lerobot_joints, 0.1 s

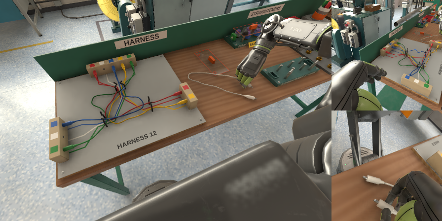R joints 100 70 -124 60 -48 98 50, 361 -513 11, -7 -4 -100, -43 90 0, 0, tips 18 36 105, 19 57 108, 7 43 68, -10 40 60, -20 39 54. L joints -34 109 31 60 160 -96 -42, 395 455 258, -34 -51 -79, -77 64 -8, 96, tips 15 12 123, 21 -106 124, 4 -106 125, -13 -107 122, -28 -104 102. Torso joints 410. Base. Head -23 57. Camera 87 -27 486, 51 -21 -84, -39 -92 0
{"right_j1.pos": 99.8, "right_j2.pos": 69.7, "right_j3.pos": -124.2, "right_j4.pos": 60.1, "right_j5.pos": -48.4, "right_j6.pos": 97.6, "right_j7.pos": 49.6, "right_grip.pos": 0, "right_thumb_x.pos": 18.1, "right_thumb_y.pos": 36.3, "right_thumb_z.pos": 105.5, "right_index_x.pos": 18.5, "right_index_y.pos": 57.1, "right_index_z.pos": 107.7, "right_middle_x.pos": 6.6, "right_middle_y.pos": 43.1, "right_middle_z.pos": 67.9, "right_ring_x.pos": -9.5, "right_ring_y.pos": 40.3, "right_ring_z.pos": 60.5, "right_little_x.pos": -20.5, "right_little_y.pos": 39.0, "right_little_z.pos": 54.5, "left_j1.pos": -34.1, "left_j2.pos": 108.8, "left_j3.pos": 31.0, "left_j4.pos": 60.3, "left_j5.pos": 159.9, "left_j6.pos": -96.4, "left_j7.pos": -42.0, "left_grip.pos": 100, "left_thumb_x.pos": 15.0, "left_thumb_y.pos": 12.0, "left_thumb_z.pos": 123.1, "left_index_x.pos": 21.1, "left_index_y.pos": -105.7, "left_index_z.pos": 124.2, "left_middle_x.pos": 4.0, "left_middle_y.pos": -106.2, "left_middle_z.pos": 125.3, "left_ring_x.pos": -12.5, "left_ring_y.pos": -106.9, "left_ring_z.pos": 121.5, "left_little_x.pos": -28.1, "left_little_y.pos": -104.4, "left_little_z.pos": 102.2, "t1.pos": 410.4, "forward.pos": 0.0, "left.pos": 0.0, "turn_left.pos": 0.0, "pan.pos": -22.8, "tilt.pos": 56.6}

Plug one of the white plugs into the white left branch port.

{"right_j1.pos": 105.8, "right_j2.pos": 70.0, "right_j3.pos": -122.8, "right_j4.pos": 64.8, "right_j5.pos": -53.4, "right_j6.pos": 102.2, "right_j7.pos": 51.3, "right_grip.pos": 0, "right_thumb_x.pos": 20.5, "right_thumb_y.pos": 57.3, "right_thumb_z.pos": 91.2, "right_index_x.pos": 23.7, "right_index_y.pos": 35.4, "right_index_z.pos": 91.1, "right_middle_x.pos": 6.6, "right_middle_y.pos": 43.1, "right_middle_z.pos": 65.8, "right_ring_x.pos": -9.6, "right_ring_y.pos": 40.5, "right_ring_z.pos": 59.0, "right_little_x.pos": -20.4, "right_little_y.pos": 39.0, "right_little_z.pos": 52.9, "left_j1.pos": -34.1, "left_j2.pos": 108.8, "left_j3.pos": 31.0, "left_j4.pos": 60.3, "left_j5.pos": 159.9, "left_j6.pos": -96.5, "left_j7.pos": -42.1, "left_grip.pos": 100, "left_thumb_x.pos": 15.0, "left_thumb_y.pos": 11.9, "left_thumb_z.pos": 123.1, "left_index_x.pos": 21.1, "left_index_y.pos": -105.6, "left_index_z.pos": 124.2, "left_middle_x.pos": 4.0, "left_middle_y.pos": -106.2, "left_middle_z.pos": 125.3, "left_ring_x.pos": -12.6, "left_ring_y.pos": -106.9, "left_ring_z.pos": 121.5, "left_little_x.pos": -28.2, "left_little_y.pos": -104.4, "left_little_z.pos": 102.2, "t1.pos": 410.4, "forward.pos": -0.2, "left.pos": 0.0, "turn_left.pos": 0.0, "pan.pos": -22.7, "tilt.pos": 56.6}
